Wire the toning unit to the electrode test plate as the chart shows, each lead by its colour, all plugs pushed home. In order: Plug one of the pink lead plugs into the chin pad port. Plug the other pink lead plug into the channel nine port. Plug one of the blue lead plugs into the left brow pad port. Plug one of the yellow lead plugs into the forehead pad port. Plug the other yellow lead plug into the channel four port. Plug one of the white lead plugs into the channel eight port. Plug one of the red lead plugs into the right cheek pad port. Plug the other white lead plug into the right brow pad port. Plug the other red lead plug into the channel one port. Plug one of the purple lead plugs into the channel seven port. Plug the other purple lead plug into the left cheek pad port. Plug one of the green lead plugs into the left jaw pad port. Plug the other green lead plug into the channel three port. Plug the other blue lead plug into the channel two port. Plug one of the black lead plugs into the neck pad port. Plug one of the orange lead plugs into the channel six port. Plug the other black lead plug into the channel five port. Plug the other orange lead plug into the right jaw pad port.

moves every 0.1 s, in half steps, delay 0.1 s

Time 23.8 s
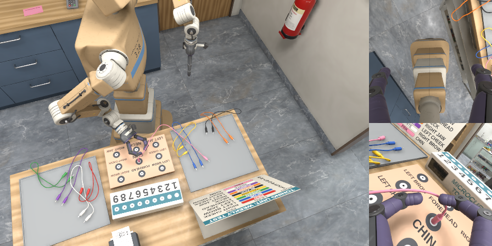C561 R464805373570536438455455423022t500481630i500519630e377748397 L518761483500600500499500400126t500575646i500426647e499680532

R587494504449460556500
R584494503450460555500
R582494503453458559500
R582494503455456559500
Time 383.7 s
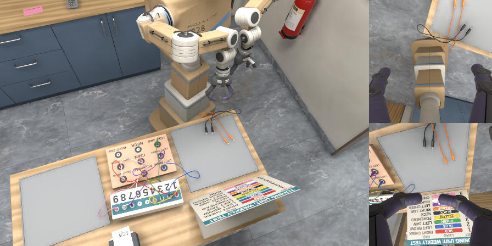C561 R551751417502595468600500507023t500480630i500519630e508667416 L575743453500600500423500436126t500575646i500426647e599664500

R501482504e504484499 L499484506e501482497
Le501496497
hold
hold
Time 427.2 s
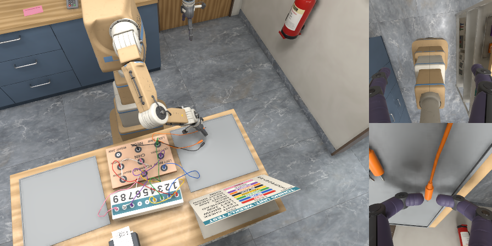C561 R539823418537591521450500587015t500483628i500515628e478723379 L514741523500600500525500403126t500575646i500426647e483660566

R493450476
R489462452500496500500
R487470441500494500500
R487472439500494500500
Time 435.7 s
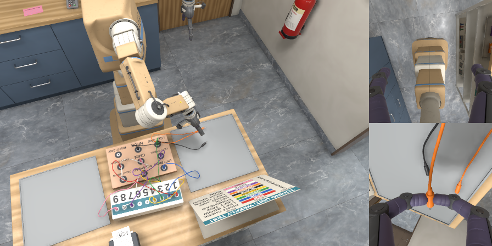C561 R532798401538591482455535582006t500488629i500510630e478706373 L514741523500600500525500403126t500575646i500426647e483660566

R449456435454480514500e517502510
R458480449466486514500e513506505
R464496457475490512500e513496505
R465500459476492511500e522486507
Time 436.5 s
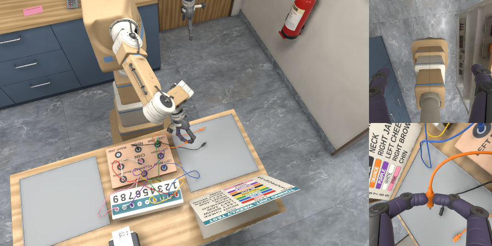C561 R515789378530580448431556545005t500488629i500510631e485700375 L514741523500600500525500403126t500575646i500426647e483660566

R436498427467488522500t500507496i500487491e522496511
R426498415463486527500t500508495i500485490e521502510
R421498408462486530500t500507496i500487491
R421498408464488529500t500508495i500485490e483520492
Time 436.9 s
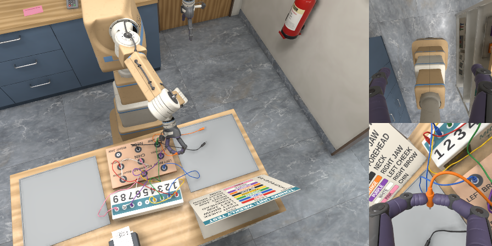C561 R502789362524570433419552525005t500488629i500510631e489699377 L514741523500600500525500403126t500575646i500426647e483660566

R418498408465490531500t500510494i500483488e463522481
R418498408468490531500t500512492i500481487e452512479
R422498410471492532500t500513491i500479485e453500476
R421498408472492531500t500514491i500478484e456494481
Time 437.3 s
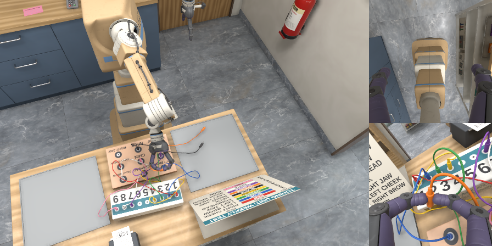C561 R485789341516555418407536506005t500488629i500510631e483702374 L514741523500600500525500403126t500575646i500426647e483660566

R422498413474494530500e467500486
R426500415477496530500e479512495
R435512428480496528500e494536506
R444526439485496525500e501558516
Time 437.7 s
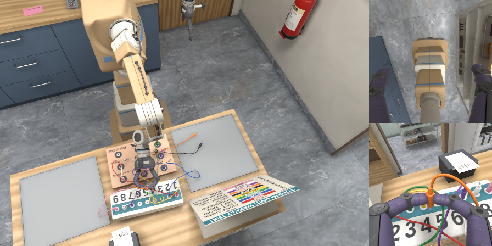C561 R468789320509540409401514497005t500489629i500510631e476704372 L514741523500600500525500403126t500575646i500426647e483660566

R461540464490500517500e505570525
R482544488494502509500
R491528501
R495508503501500502500t500511494i500482489
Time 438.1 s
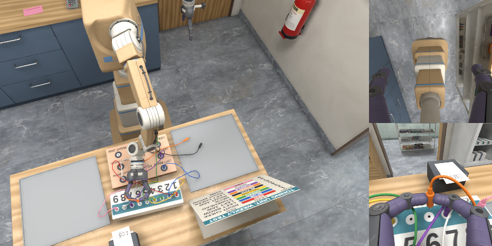C561 R460797310506533406400501494005t500489629i500510631e476718376 L514741523500600500525500403126t500575646i500426647e483660566

Rt500509495i500485491
Rt500510494i500483490
Rt500512493i500481488
Rt500513492i500479486
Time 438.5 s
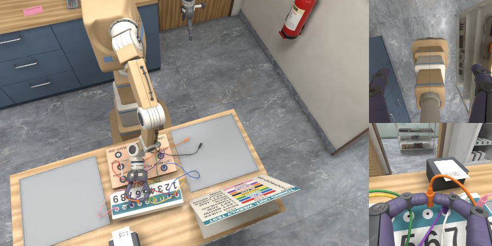C561 R460798310505533406400500494005t500488630i500510631e476719377 L514741523500600500525500403126t500575646i500426647e483660566

R498498501499502498500t500514491i500477484
R499504503496512498500t500512493i500481488
R501510502495520496500t500508496i500487492
R501512502493516497500t500507496i500488493
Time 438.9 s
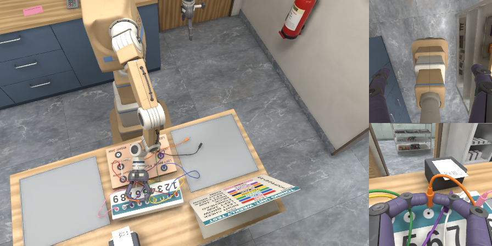C561 R460800310500532405400501500005t500488630i500510631e476720378 L514741523500600500525500403126t500575646i500426647e483660566

R499512503492508496500
R497510502
R497506502
R497504502
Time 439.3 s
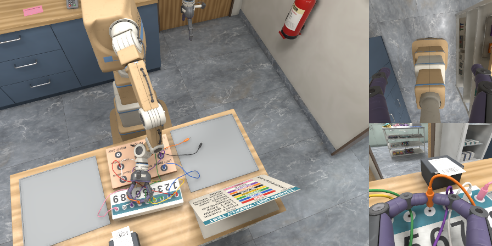C561 R460802310495528404400503506005t500488630i500510631e476726381 L514741523500600500525500403126t500575646i500426647e483660566

R498506504
R498506501
R498506501t500508495i500487492
Rt500510495i500485491
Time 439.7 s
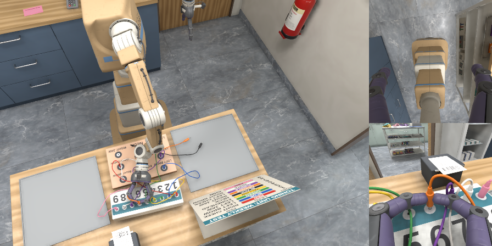C561 R460804310495528404400503506006t500488630i500510631e476728382 L514741523500600500525500403126t500575646i500426647e483660566

Rt500511494i500483489
Rt500512493i500481487
Rt500513491i500479485
R498502501t500515490i500477483
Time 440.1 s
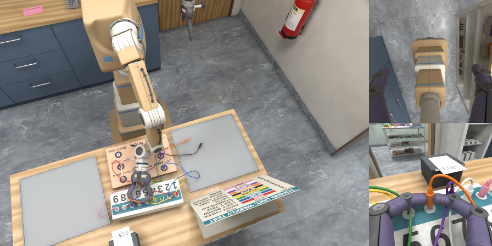C561 R460804310495528404400503506005t500488630i500510631e476729383 L514741523500600500525500403126t500575646i500426647e483660566

R497510502
R498518504
R498522504
R498522504
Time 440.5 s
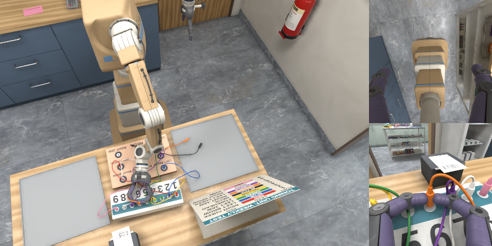C561 R460806310495527404400503506005t500489630i500510631e476731384 L514741523500600500525500403126t500575646i500426647e483660566

R498520504
hold
R498504504
R498496504
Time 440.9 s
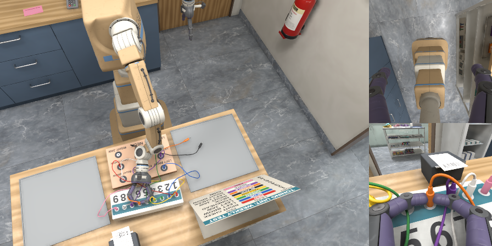C561 R460807310495527404400503506005t500489630i500510631e475733385 L514741523500600500525500403126t500575646i500426647e483660566

R498494504
hold
R498494504
Rt500512493i500481487
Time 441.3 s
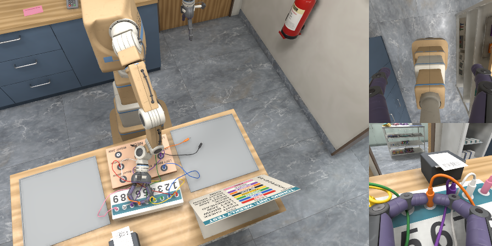C561 R461807310495528404400503506005t500489630i500510631e476731384 L514741523500600500525500403126t500575646i500426647e483660566

Rt500509494i500484490
Rt500506496i500489493
R498498501t500500499i500498497
Rt500494500i500506499
Rt500493501i500507500
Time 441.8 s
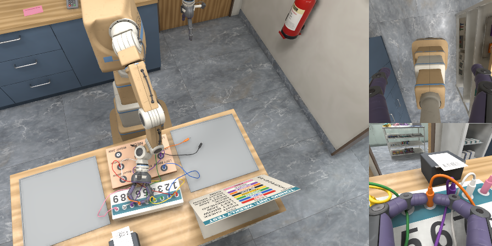C561 R461807310495528404400503506007t500488630i500511631e476731384 L514741523500600500525500403126t500575646i500426647e483660566

Rt500494501i500507500
Rt500496500i500506500
Rt500499500i500505500
Rt500501500
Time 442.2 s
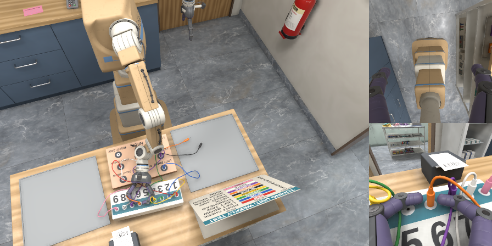C561 R461807310495528404400503506021t500481630i500518630e476731384 L514741523500600500525500403126t500575646i500426647e483660566

hold
R496494505
R496486527i500501501
R498476550i500500501
R498462569
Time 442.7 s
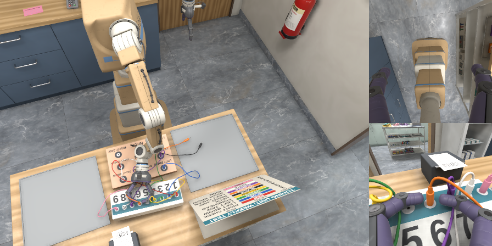C561 R461806313495528404400503506022t500482630i500520630e476730384 L514741523500600500525500403126t500575646i500426647e483660566

R501452577499502496500i500499501
R505456557504508473500i500499500e521482498
R502464532510518447500t500498500i500500499e527462489
R498474511515526432500e507442471
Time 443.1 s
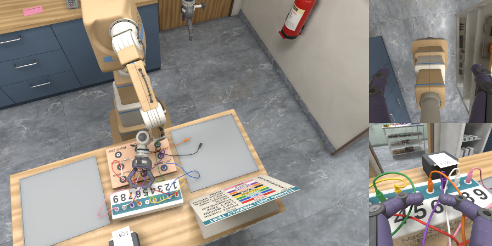C561 R461798327495532405401511509021t500482630i500519631e478726382 L514741523500600500525500403126t500575646i500426647e483660566

R495480503517530426500e488426457
R497482502519534424500
R498482504520538426500
R498482504519542429500
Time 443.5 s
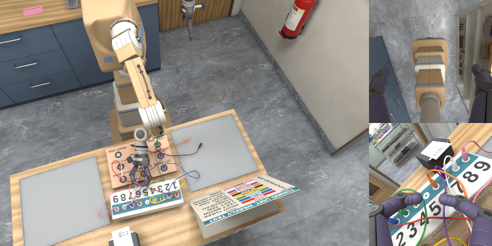C561 R461794328496546411425557533023t500480630i500519630e477711374 L514741523500600500525500403126t500575646i500426647e483660566

R498482504521544431500
R501482504521546431500
R502482503522548432500
R501484502521550435500
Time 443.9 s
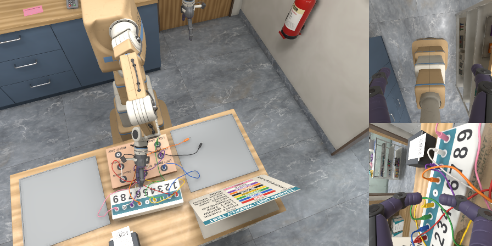C561 R461792328496559420478578559023t500480630i500519630e469693368 L514741523500600500525500403126t500575646i500426647e483660566

R501484502520552436500
R501484502521554438500
R503484501519558439500e464456500
R504486502518560442500e460466501
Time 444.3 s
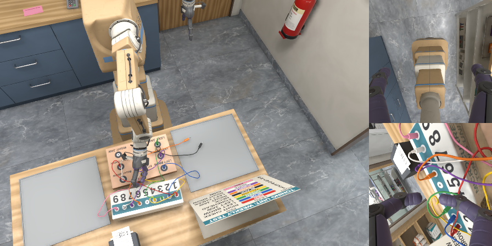C561 R462789328497572430540565565023t500480630i500520630e462680367 L514741523500600500525500403126t500575646i500426647e483660566

R504488502520562443500
R506490501519560446500
R507492503520564448500
R507494503520566450500
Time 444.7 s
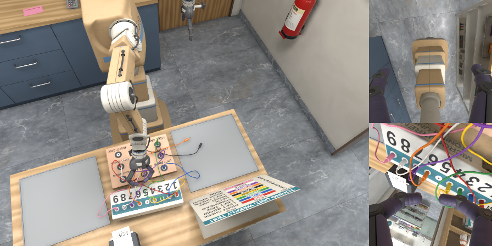C561 R464788329501581441586529541023t500480630i500520630e454673368 L514741523500600500525500403126t500575646i500426647e483660566

R508494502521566452500
R508496502523568455500
R507496503525568459500
R507498503528570459500e462508501
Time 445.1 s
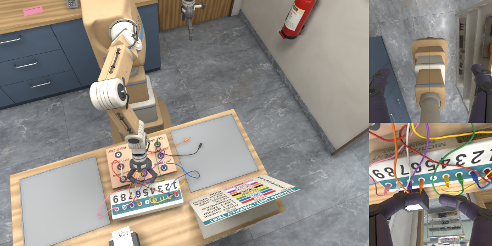C561 R466787329504588453599492494023t500480630i500520630e447671369 L514741523500600500525500403126t500575646i500426647e483660566

R507502503527568462500
R506510501524554472500
R508516504519534482500
R523514520513492498500
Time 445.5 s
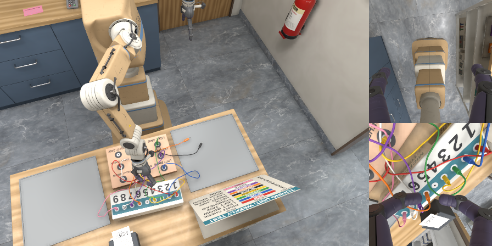C561 R468789330510594468579473445023t500480630i500520630e440673369 L514741523500600500525500403126t500575646i500426647e483660566

R540506538508452512500
R549504551507426517500
R555506557507416517500
R556506558506412515500
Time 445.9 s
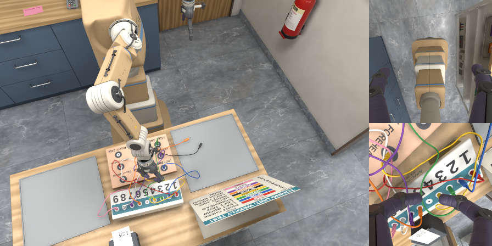C561 R477792337512597479592482466023t500480630i500520630e446674368 L514741523500600500525500403126t500575646i500426647e483660566

R556506558505410511500
R555506557506412508500
R554506555504414507500
R555506557505414504500
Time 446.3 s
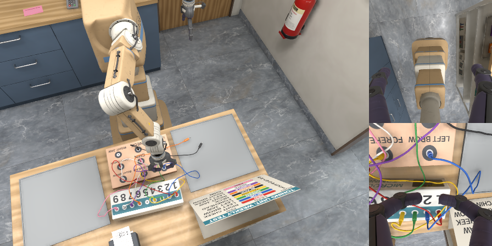C561 R490794349512599491595491531023t500480630i500520630e455675367 L514741523500600500525500403126t500575646i500426647e483660566

R556506558504410502500
R557504556503412498500
R558506557504412495500
R556506558503410493500
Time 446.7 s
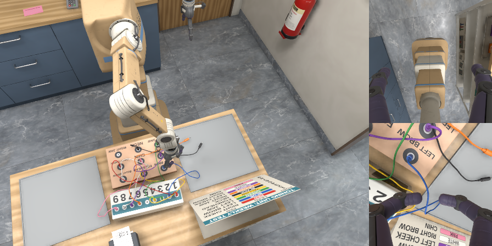C561 R503796362513599502556491582023t500480630i500520630e462679367 L514741523500600500525500403126t500575646i500426647e483660566

R555506557500412490500
R556506558501410487500
R557506556501414487500
R556508558502412484500
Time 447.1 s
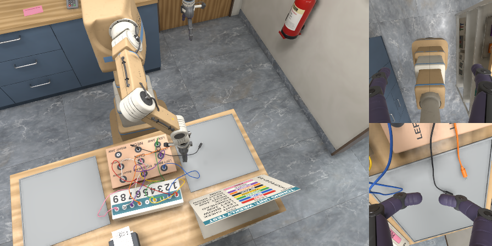C561 R516798374514598513492488599023t500480630i500520630e469686368 L514741523500600500525500403126t500575646i500426647e483660566

R555508557501414480500
R555514557500414478500
R550524553500418478500
R534534535500440483500
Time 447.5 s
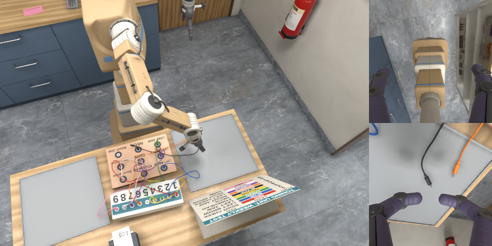C561 R529801386515596524431492572023t500480630i500520630e476695371 L514741523500600500525500403126t500575646i500426647e483660566

R516538520499462488500
R504524509498482494500
hold
hold
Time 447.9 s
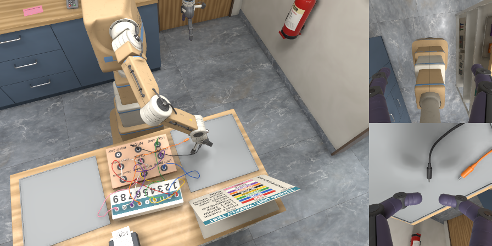C561 R534808392514595529411499546023t500480630i500520630e482704374 L514741523500600500525500403126t500575646i500426647e483660566

hold
R498518501
R502542503499500498500e520532518
R502554503e523538523
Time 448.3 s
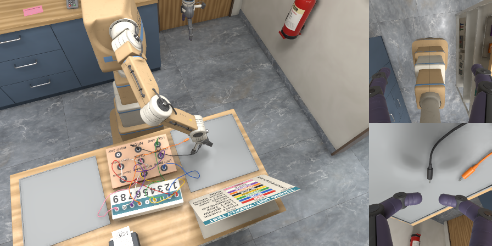C561 R534810392515595529411500546023t500480630i500520630e482705375 L514741523500600500525500403126t500575646i500426647e483660566

R502552503501502497500e521540524
R501546502
R502536499
R505524497
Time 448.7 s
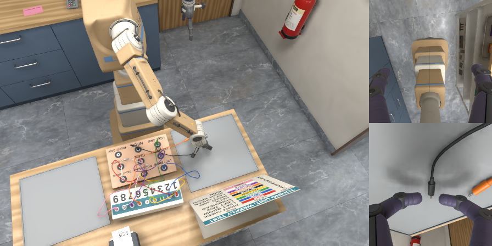C561 R535822392515594529412500547023t500480630i500520630e487713379 L514741523500600500525500403126t500575646i500426647e483660566

R506516498t500506500i500496501
R504506499497500499500
Ri500495500
Rt500502500i500495500
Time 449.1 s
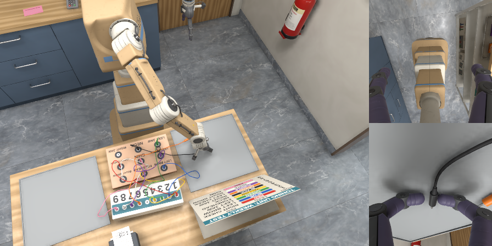C561 R537827391516594529412501547016t500485630i500517630e489717383 L514741523500600500525500403126t500575646i500426647e483660566

Rt500502500i500496500
Ri500496501
Rt500498500i500500501
Rt500503498i500493496
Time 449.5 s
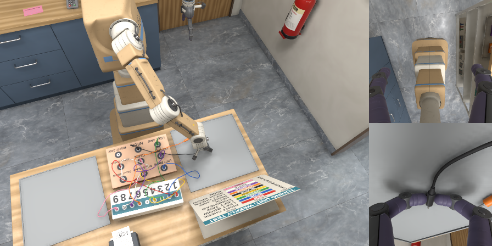C561 R537827391516595528412501547009t500487629i500513630e489717383 L514741523500600500525500403126t500575646i500426647e483660566

Rt500509495i500485491
Rt500513492i500481487
Rt500510494i500485491
Rt500513493i500482489
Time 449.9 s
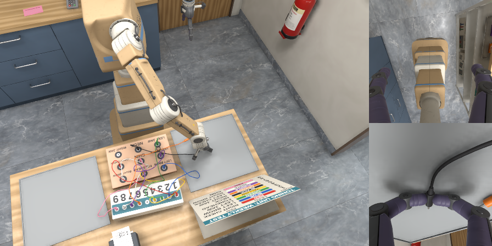C561 R537827391516595528412501547006t500487629i500510629e489717383 L514741523500600500525500403126t500575646i500426647e483660566

Rt500509495i500487493
Rt500507496i500490495
Rt500508496i500487494
R497494502t500510494i500484491
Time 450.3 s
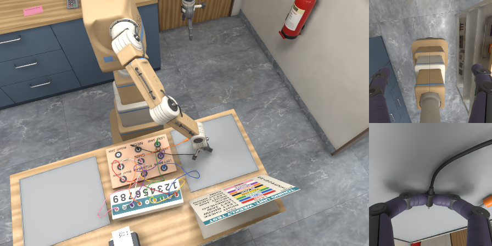C561 R537827391516595528412501547006t500488629i500510629e489717383 L514741523500600500525500403126t500575646i500426647e483660566

R497470502497500499500t500512493i500482489
R498442501492498498500t500511493i500484490
R497422502476496500500t500509494i500487492
R496414508460492498500t500510493i500485490
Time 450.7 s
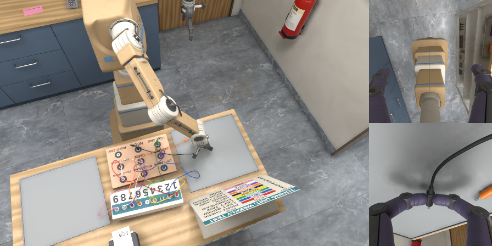C561 R537821391516595525411503546006t500488629i500510630e487712379 L514741523500600500525500403126t500575646i500426647e483660566

R494404506451490499500t500512493i500483489
R493404500450488500500t500513492i500481487
R484410487449486503500
R470418470447486504500t500514491i500479486
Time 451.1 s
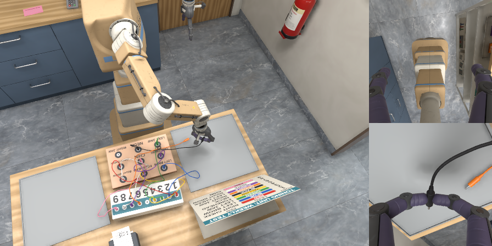C561 R536802391516598494409517537006t500488629i500510629e485701375 L514741523500600500525500403126t500575646i500426647e483660566

R451438449447486504500i500479487
R439462435448484506500
R438482433454486507500
R441494438460488505500
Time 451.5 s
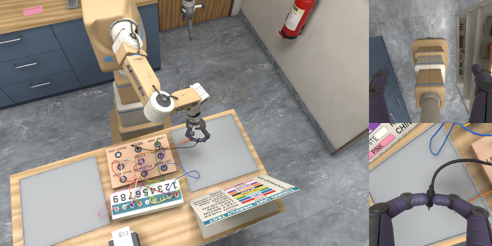C561 R527789379517590460405526518005t500489629i500510630e484699374 L514741523500600500525500403126t500575646i500426647e483660566

R440500437461488507500e509504506
R431502426457488508500e519498507
R425500418455486509500e522502511
R420498414457486508500e519510514
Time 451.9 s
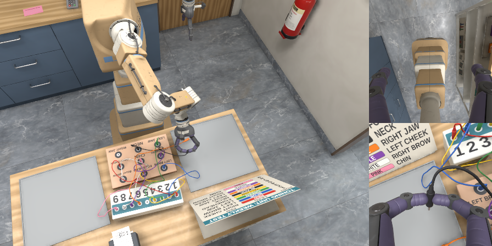C561 R514788364518575437403524501005t500489629i500510630e485699375 L514741523500600500525500403126t500575646i500426647e483660566

R420498414458488506500e517526515
R420498414461490507500e506536508
R421500416466492506500e484540501
R417500413467492508500t500513492i500480487e468536492
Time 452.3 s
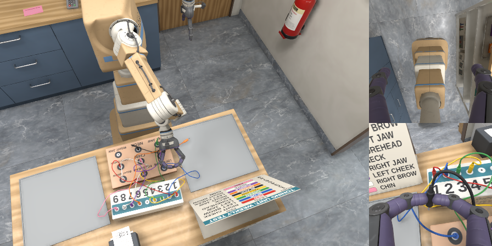C561 R497788345521554419402516485005t500489629i500510630e487703377 L514741523500600500525500403126t500575646i500426647e483660566

R418500415468494507500t500514491i500479486e465528487
R418500415470496506500e473526492
R422500420475498505500e487534506
R426504430479498505500
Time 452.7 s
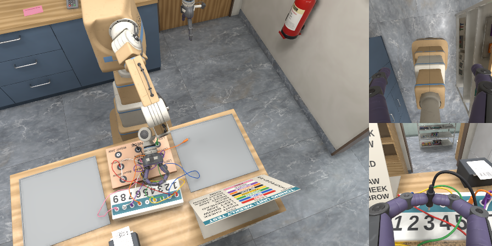C561 R480789324523534409403507478005t500489629i500510630e480711375 L514741523500600500525500403126t500575646i500426647e483660566

R435512443483500504500
R458526470491502504500
R479534495497502502500
R493532504
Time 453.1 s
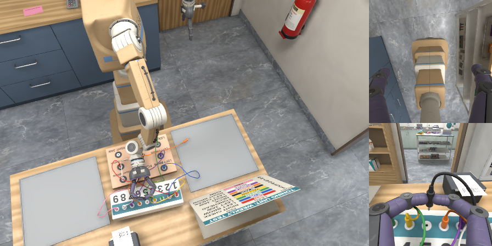C561 R468792311524523406403501476005t500489629i500510630e477723379 L514741523500600500525500403126t500575646i500426647e483660566

R497528507t500512492i500481488
R499514506t500511493i500482489
Rt500513492i500480487
Rt500514491i500478485
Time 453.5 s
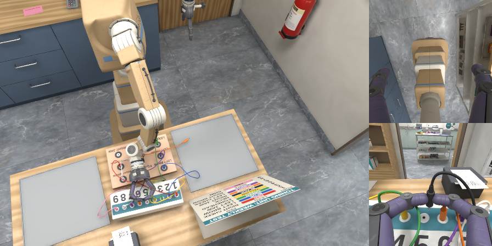C561 R467798312523523405403500476005t500489629i500510630e476728382 L514741523500600500525500403126t500575646i500426647e483660566

hold
hold
hold
R505506504492500498500
